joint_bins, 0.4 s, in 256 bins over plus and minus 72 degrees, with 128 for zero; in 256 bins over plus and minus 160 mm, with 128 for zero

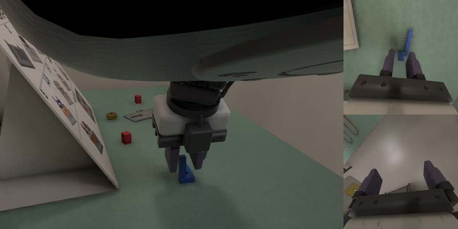R joints 111 11 -87 93 -66 88 22, 446 68 321, -4 14 -99, 88 -46 -10, 94. L joints 102 90 -120 115 -106 56 25, 420 495 47, 34 -3 -94, -9 -100 0, 28. Torso joints 257. Base. Camera 27 653 264, 89 -31 -33, -33 -94 1

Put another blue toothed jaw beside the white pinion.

128 128 128 128 128 128 128 255 126 127 127 127 126 125 129 0 128 128 128 128
